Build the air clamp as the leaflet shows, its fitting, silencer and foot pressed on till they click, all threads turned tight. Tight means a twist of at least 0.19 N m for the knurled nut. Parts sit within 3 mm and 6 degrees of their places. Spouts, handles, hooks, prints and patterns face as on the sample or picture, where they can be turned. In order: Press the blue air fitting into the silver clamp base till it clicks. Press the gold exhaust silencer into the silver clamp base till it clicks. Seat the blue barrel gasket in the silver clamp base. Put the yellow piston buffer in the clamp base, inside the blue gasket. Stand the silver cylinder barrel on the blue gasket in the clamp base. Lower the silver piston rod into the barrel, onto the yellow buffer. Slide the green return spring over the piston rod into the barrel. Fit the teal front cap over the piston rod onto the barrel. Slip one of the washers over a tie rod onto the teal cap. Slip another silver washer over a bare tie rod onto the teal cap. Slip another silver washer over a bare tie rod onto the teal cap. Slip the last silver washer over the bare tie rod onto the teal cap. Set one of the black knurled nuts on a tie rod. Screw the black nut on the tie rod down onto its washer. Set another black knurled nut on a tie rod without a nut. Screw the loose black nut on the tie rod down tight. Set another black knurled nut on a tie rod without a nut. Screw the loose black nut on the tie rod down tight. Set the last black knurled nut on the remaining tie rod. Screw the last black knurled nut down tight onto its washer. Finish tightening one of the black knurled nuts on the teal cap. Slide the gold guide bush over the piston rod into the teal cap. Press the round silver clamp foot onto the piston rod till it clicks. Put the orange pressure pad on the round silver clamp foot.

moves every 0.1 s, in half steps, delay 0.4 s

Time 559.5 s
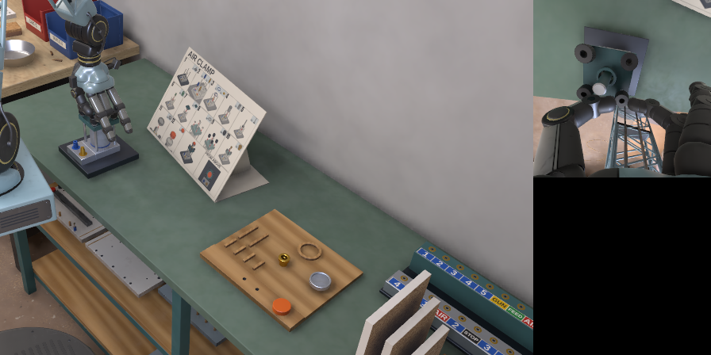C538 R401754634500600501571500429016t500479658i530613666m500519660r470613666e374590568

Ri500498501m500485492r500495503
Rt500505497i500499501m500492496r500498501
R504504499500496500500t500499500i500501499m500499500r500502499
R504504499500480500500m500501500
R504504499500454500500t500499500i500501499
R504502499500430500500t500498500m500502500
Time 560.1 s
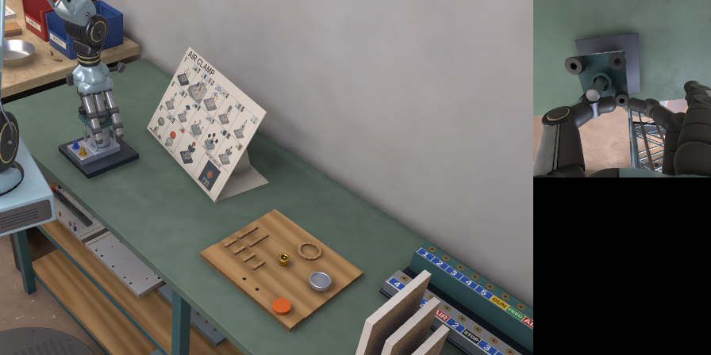C538 R401754634500600501557500418016t500479658i530607670m500519660r470609669e373590568

R504502499500412500500m500502500
R502502498500406502500
R502502498500404502500i500508495r500506496
R502502498500404502500i500511492r500509493
R502502498500402500500i500512491r500510492
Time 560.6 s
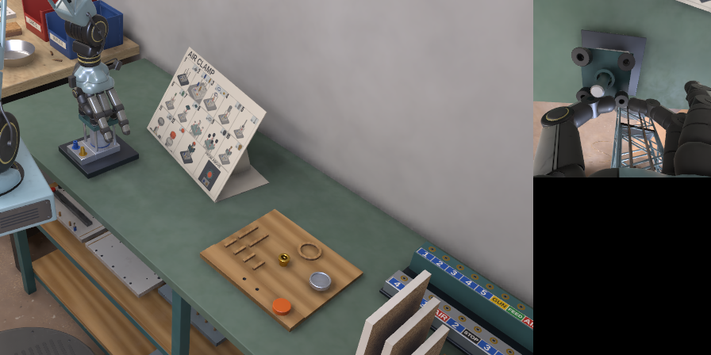C538 R401754634500600500577500436018t500478658i530608669m500519660r470611668e374590568

R505502497500402500500i500510493r500508493
R505500497500404502500
R505500497500404502500i500504497
R502502498500408502500
R502502498500438500500r500501499
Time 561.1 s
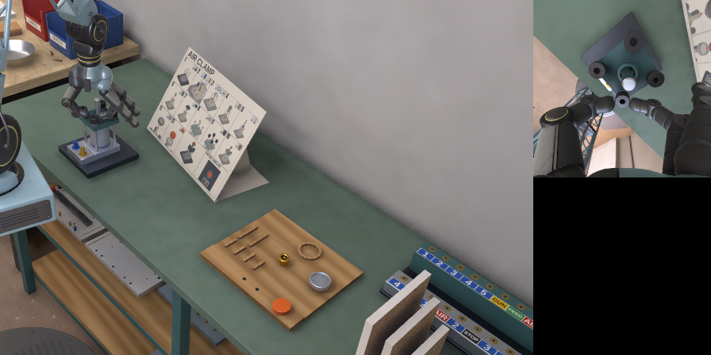C538 R401754634500600500599500516021t500476658i530617663m500521660r470619662e379590567

R502502498500474500500
hold
hold
hold
R505502497502502502500t500503500m500497500
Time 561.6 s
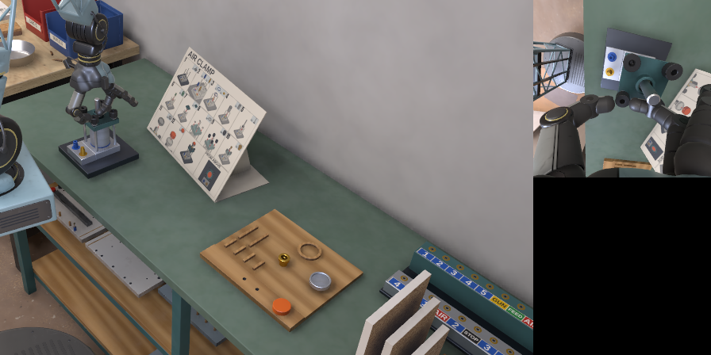C538 R401754634500600499559500581021t500476658i530624657m500521660r470624658e383590565

R502502498502508502500t500505500m500495500
R502502498500532500500m500500501
R503502496500558500500t500500499m500498499
R503502496500580500500t500501498i500497502m500495497r500497503
R505502497500592500500t500502498i500496503m500494497r500495504
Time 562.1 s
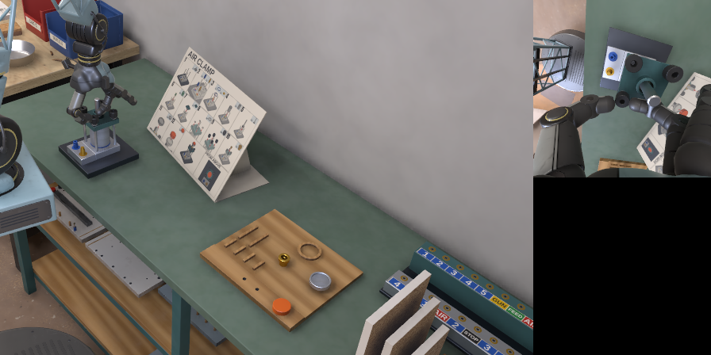C538 R401754634500600500558500581019t500477658i530624657m500520660r470624657e383590565

R503502496500596500500i500495504r500494505
R503502496500596500500t500503499i500495504m500495498r500495504e469510541
R503502496500596500500i500495504m500494498r500496503
R502502498500596500500t500504498i500495504m500493497r500496503
R502502498500596500500t500505498i500496503m500492497r500496503
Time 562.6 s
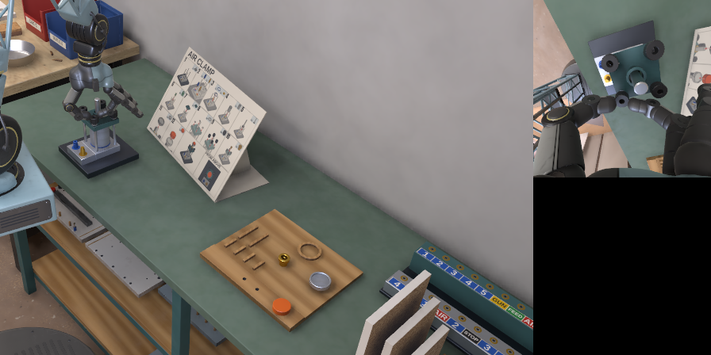C538 R401754634500600500594500533017t500479657i530621660m500519660r470621660e381590566

R503502496500596500500i500496503m500491496r500496503
R502502498500596500500t500506498i500497502m500490496r500496503
R502502498500580500500t500507497i500497502m500490495
R502502498500544500500i500497502m500489495r500497502
Rt500508496i500497502m500488494r500497502
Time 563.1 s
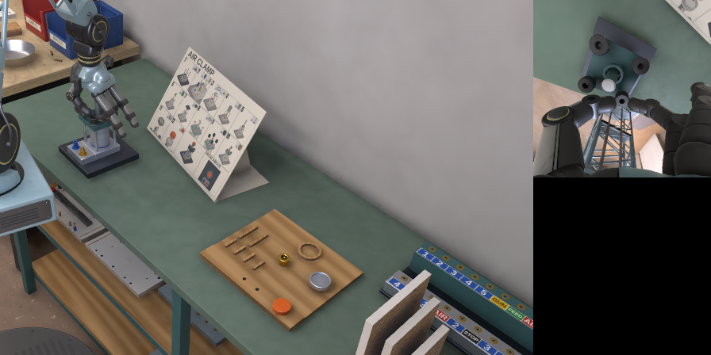C538 R401754634500600500587500451016t500479658i530614665m500519660r470615665e376590568

Ri500497502m500487494r500497502
Rt500509496i500497502m500486493r500497502
Rt500507496m500488494
R505504497500498500500t500503499i500500499m500495498r500500499
R505504497500494500500t500499500i500502499m500501500r500502499
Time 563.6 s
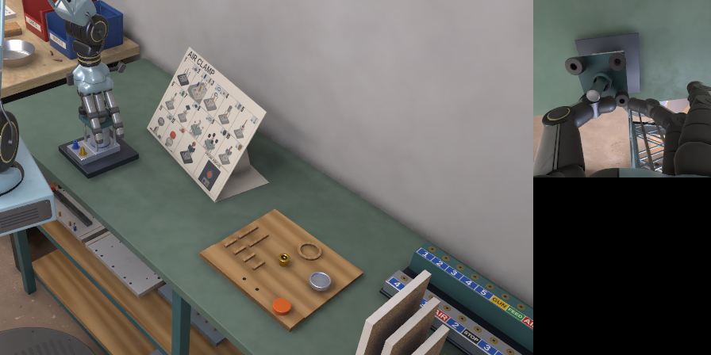C538 R401754634500600500557500418016t500479658i530610668m500519660r470610668e372590569

R505504497500472500500
R505504497500444500500t500499500
R504502499500422502500t500498500m500502500
R502502498500410502500t500498500m500502500
R502502498500404500500i500501499r500501499
R502502498502402500500i500507494r500507494
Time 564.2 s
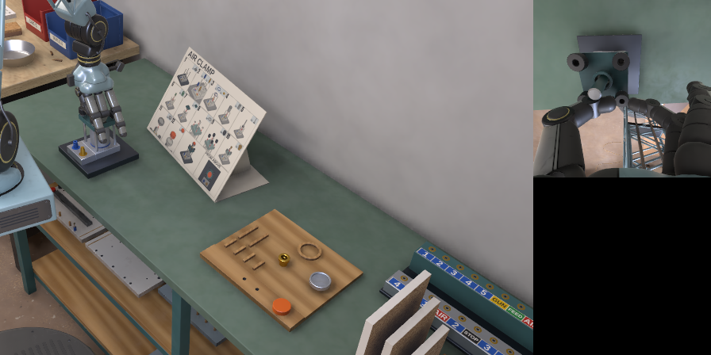C538 R401754634500600500567500426018t500478658i530611668m500519660r470611668e373590569

R502502498500404502500i500511492r500511492
R505502497500404502500i500511492r500511492
R505502497500404500500i500507494r500507494
R502500498500404500500i500503497r500503497
R502502498500404500500i500502498
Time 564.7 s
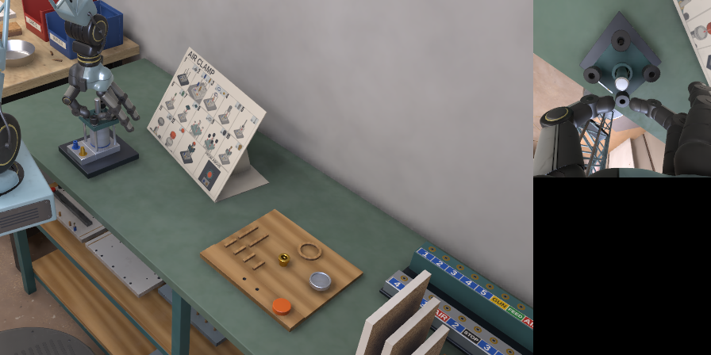C538 R401754634500600500600500498021t500477658i530614665m500521660r470614665e377590567

R504502499500418502500i500503497r500502498
R505502497500452502500
Ri500505496
hold
hold
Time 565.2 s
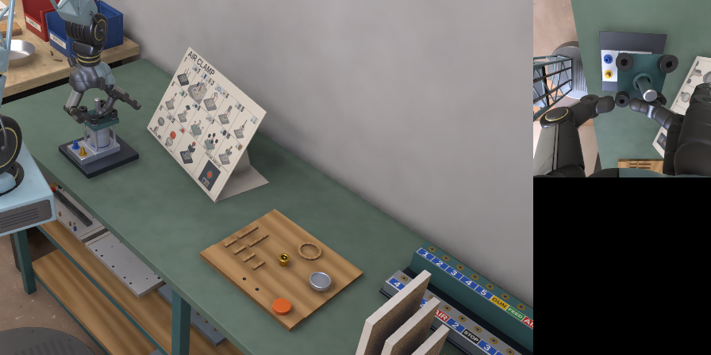C538 R401754634500600500568500573021t500476658i530621661m500521660r470623658e382590566

Rt500503500i500503497m500497500
R502502498500508500500t500505500m500495500
R502502498500532500500m500495500
R502502498500558500500t500500499m500497498
R503502496502580500500t500501498i500501499m500495497r500497503
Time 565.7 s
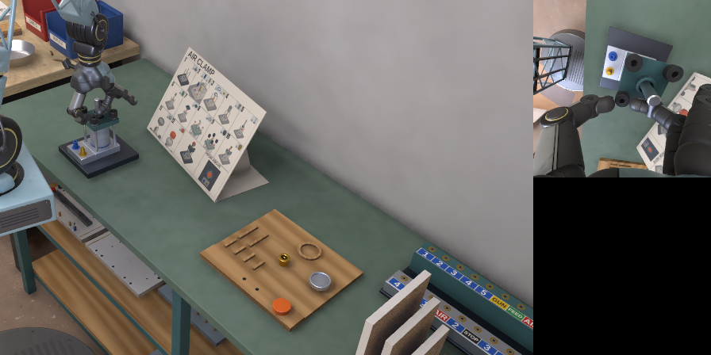C538 R401754634500600499558500582021t500476658i530623659m500521660r470624657e383590565

R502502498502592500500t500503498m500494497r500496504
R503502496500596500500i500499500r500495505
R503502496500596502500t500504499m500494498r500494505
R503502496500596502500t500504498i500500499m500493497r500497502
R503502496500596500500t500505498i500502498m500492497
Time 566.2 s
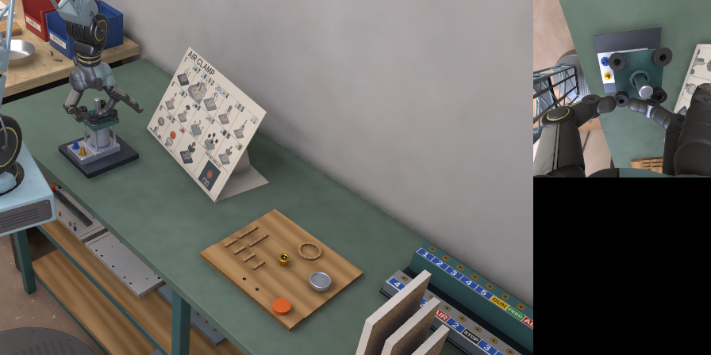C538 R401754634500600500587500549017t500479658i530621661m500519660r470623658e381590566

R503502496500598500500i500503498m500491496r500497502
R503502496500598500500t500506497r500494504
R503502496500596500500t500507496i500503498m500490495
R503502496500578500500m500489495r500495503
R503502496500544500500t500508496m500488494r500497502
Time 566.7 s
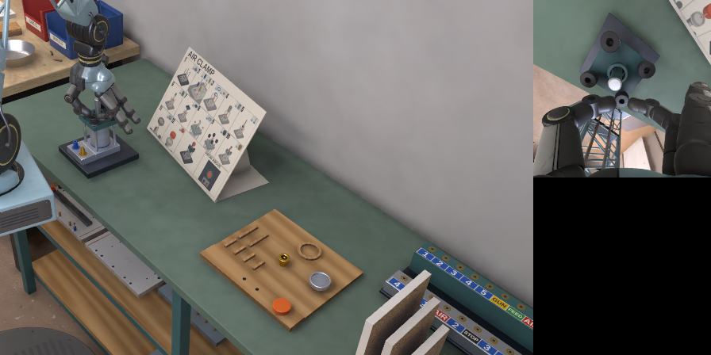C538 R401754634500600500594500467016t500479658i530614666m500519660r470618663e377590567

Ri500499501m500487494r500497502
Rt500509495r500497502
Ri500498501m500486493r500497502
Rt500508496m500488494
R502504498500496500500t500503498i500501499m500495498r500501500
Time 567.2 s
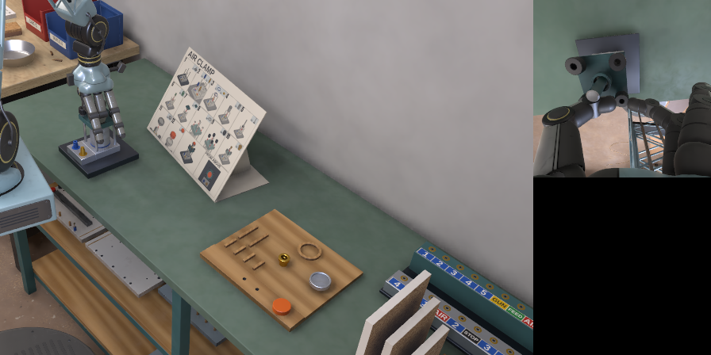C538 R401754634500600501556501417016t500479658i530617664m500518660r470611667e373590568

R502504498500492500500t500499500i500505497m500501500r500502499
R502504498500470500500
R502504498500444500500t500499500
R504504499500422500500t500498500m500502500
R504502499500410502500t500497500i500501500m500503500
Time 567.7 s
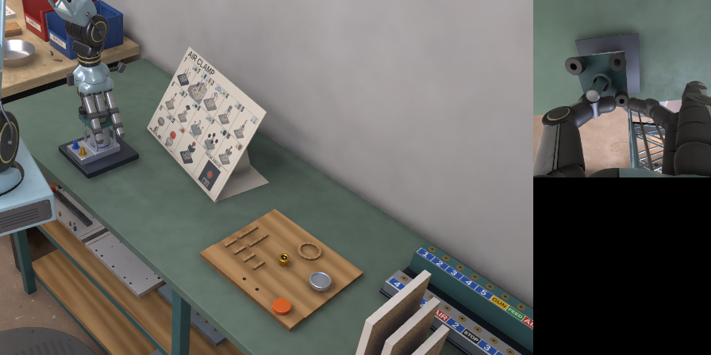C538 R401754634500600501558501418016t500479658i530611668m500518660r470609669e373590568

R504502499500404502500t500498500i500500501
R502502498500404500500i500502499r500503498
R502502498500404500500i500505496r500509494
R502502498500404502500i500507494m500499500r500511492
R504502499500404502500i500506495r500510492
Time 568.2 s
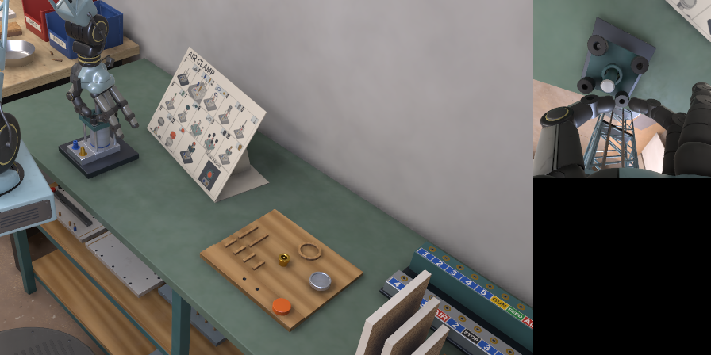C538 R401754634500600500593500464021t500477658i530617664m500521660r470610668e376590568

R505502497500404502500i500503497
R503500496502404500500t500501500i500504496r500505496
R503502496502418500500i500503497
R502502498500452500500i500504496r500504496
hold
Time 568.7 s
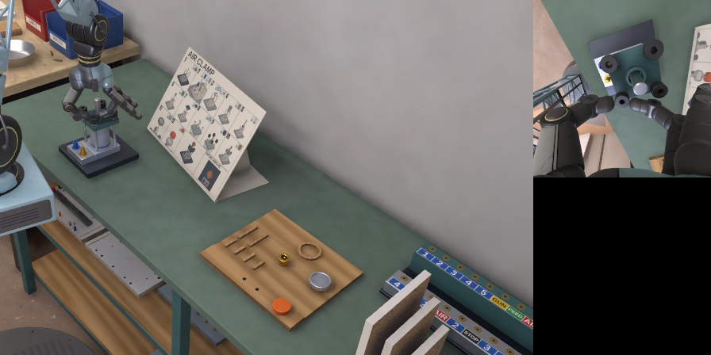C538 R401755634500600499588500547022t500476658i530621660m500521660r470620662e381590566

hold
Ri500505496
Rt500501500i500503497m500499500
Rt500504500m500495500
R505500497500506502500t500505500i500501499m500499500
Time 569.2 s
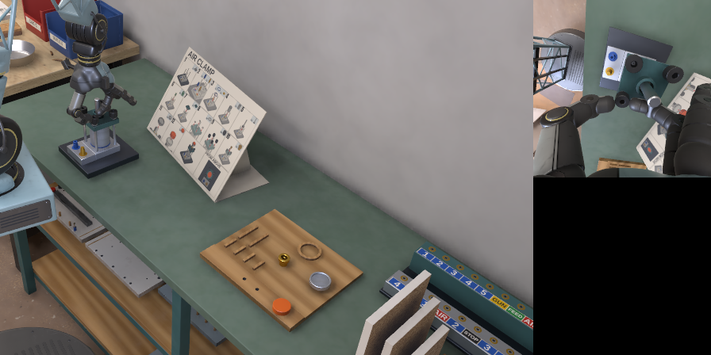C538 R401755634500600500557500582021t500477658i530621660m500521660r470624657e383590565

R503502496500526502500t500501499m500498499
R503502496500552500500t500501498i500497502m500495497r500497503
R502502498500576500500i500495505r500495504
R502502498500590500500t500502499i500494505m500494498r500494505
R503502496500596500500i500495504r500495504
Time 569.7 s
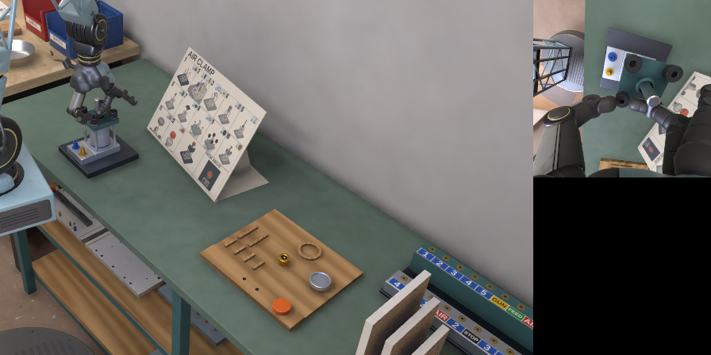C538 R401754634500600499560501580018t500479658i530625657m500520661r470624657e384590565

R503502496502596500500t500503499i500496503m500494498r500496504
R503502496502596500500i500496503m500493497r500496503e468510538
R503502496500596500500t500504498i500496503m500492497r500496503
R503504496500596500500t500505498i500496503m500491496r500499501
R503502496500596500500t500506498i500496503r500497502
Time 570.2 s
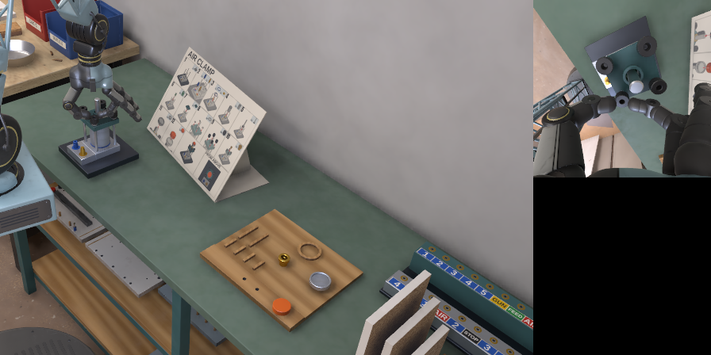C538 R401754634500600500598500520017t500479657i530618663m500519660r470618662e380590566

R503502496500596500500t500506497i500497502m500490495r500497502
R503504496500586500500t500507497i500497502m500489495r500499500
R503504496500552500500t500508496i500497502m500488494r500498501
Ri500497502m500487494r500496502
hold
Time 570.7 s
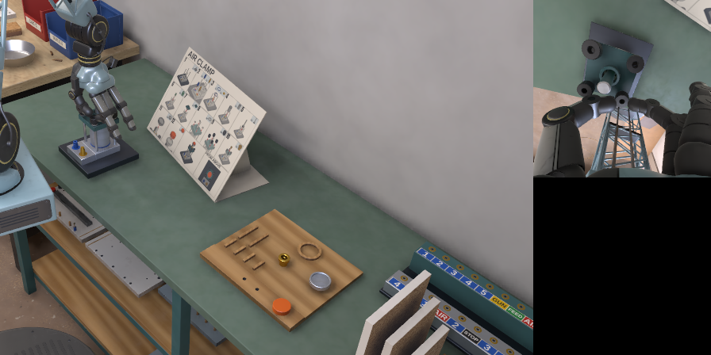C538 R401754634500600501580501440016t500479658i530613666m500519660r470614666e375590568

Rt500509496i500497502m500486493r500496503
Rr500497502
Rt500504498i500499500m500494497r500499500
R503504496500494500500t500499500i500501499m500499500r500502499
R503504496500474500500i500502499m500501500
R503504496500448500500t500499500r500502499
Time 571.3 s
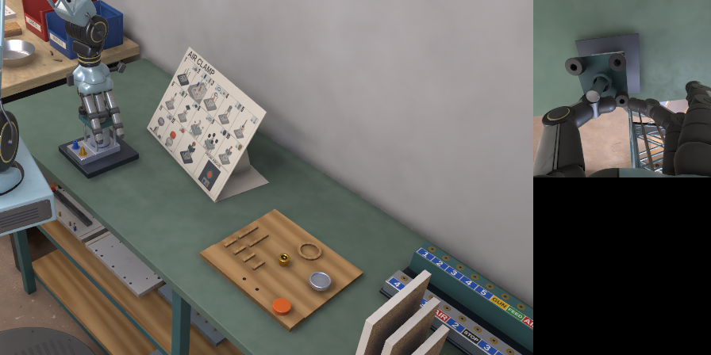C538 R401754634500600501556501417016t500479658i530609669m500519660r470609669e372590569

R505502497500426502500t500498500m500502500
R504502499500412502500t500498500m500502500
R504502499500404500500i500501499m500502500r500501499
R502502498500402500500i500508494r500508495
R502502498500404500500i500511492r500511492
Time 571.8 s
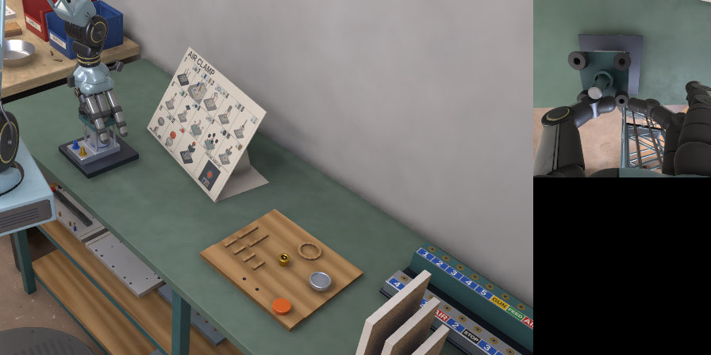C538 R401754634500600501570501428018t500478658i530609669m500519660r470610668e373590568

R504502499500404500500i500512491r500511492
R505502497500404502500i500508493r500507494
R503502496500404502500i500505496r500505496
R502502498500404500500
R502502498500412500500
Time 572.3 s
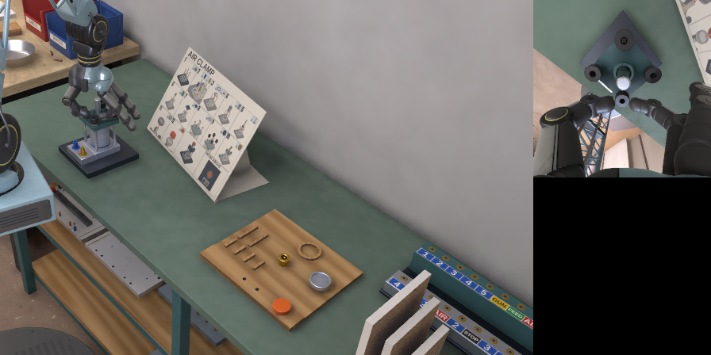C538 R401754634500600500600500503021t500477658i530615664m500521660r470616664e378590567

R502500498500444500500
hold
hold
Ri500500499m500499500
R505502497500502502500t500504500m500496500
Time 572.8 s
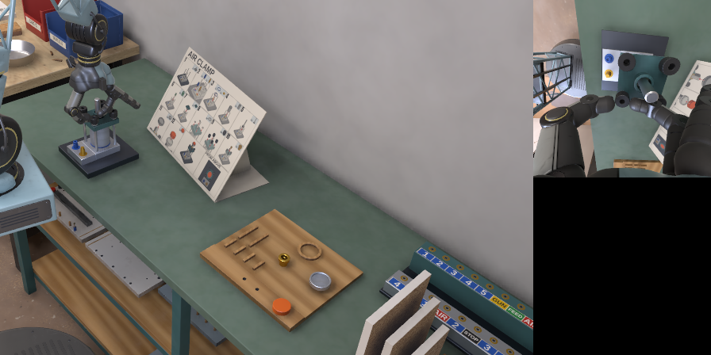C538 R401755634500600500565500576022t500476658i530625657m500522660r470624657e383590566

R505502497500508502500t500505500m500495500
R502502498500532500500m500499500
R502502498500558500500t500500499i500504496m500497498
R503504496500580500500t500501498i500503497m500494497r500498501
R503504496500592500500t500502498i500502498m500493497r500497503
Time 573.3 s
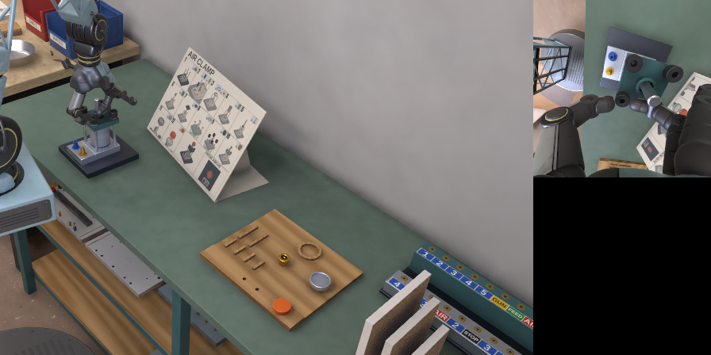C538 R401754634500600500558500582020t500477658i530622660m500521660r470624657e383590565

R503502496500596500500i500501499r500496503
R503502496502596500500t500504498i500501499r500493506
R503502496502596500500m500493497r500494504
R502502498500596500500t500505498i500502499m500492497r500494504
R502502498500596500500t500506497m500491496r500496503
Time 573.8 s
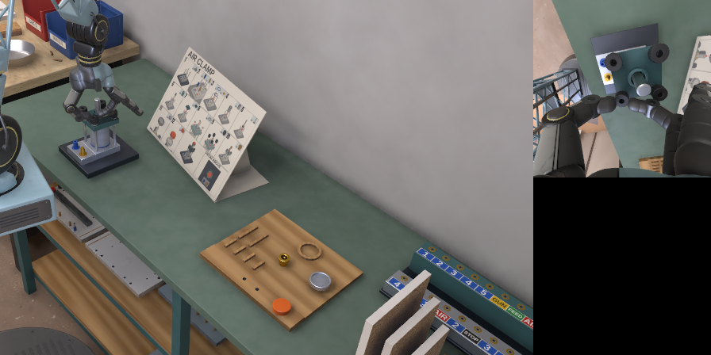C538 R401755634500600500591500541017t500479657i530618663m500519660r470622659e380590566

R502502498500596500500i500501499m500490496r500496503
R502502498500596500500t500507496m500489495r500496503
R504502499500580500500i500497502r500496503
R504502499500544500500t500508496i500496503m500488494r500497502
Rt500509496i500496503m500487494r500497502
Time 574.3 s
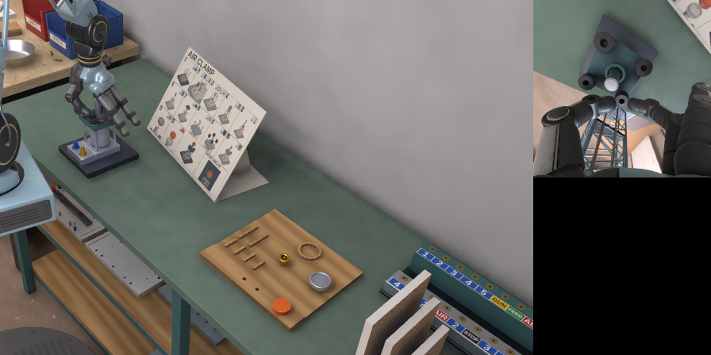C538 R401754634500600500591500459016t500479658i530617664m500518660r470614665e376590568

Rt500509495i500495503m500486493r500497502
hold
Rt500508496i500498501m500488494r500498501
Rt500503499i500502499m500495498r500500499
R505504497500494500500t500499500i500503498m500501500r500502499
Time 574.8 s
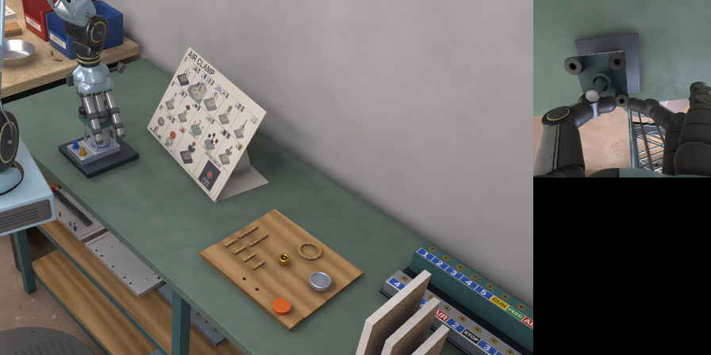C538 R401754634500600501557500418016t500479658i530613666m500518660r470609669e373590569

R505504497500470500500i500502499
R504504499500444502500t500499500
R504502499500422502500t500498500m500502500
R504502499500410500500m500502500
R502502498500404500500t500498500m500502500
R503502496500404502500t500499500i500505496r500506495
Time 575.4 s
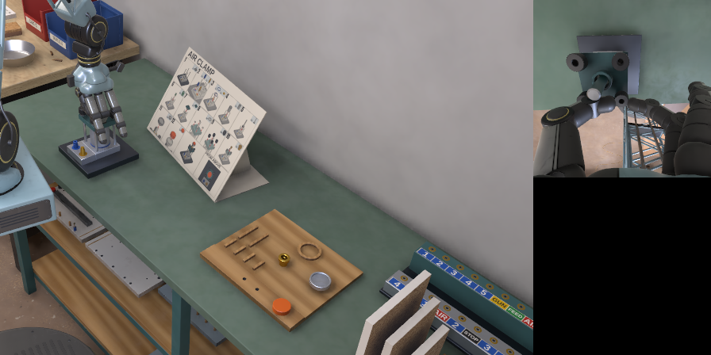C538 R401755634500600501567500426017t500478658i530613667m500519660r470609669e373590569

R503502496500404502500i500509493r500511492
R502502498500404500500i500509492r500512491
R502502498500402500500i500507494r500509493
R502502498500402502500i500504496r500505496
R505502497500404502500t500501500i500503498r500503497
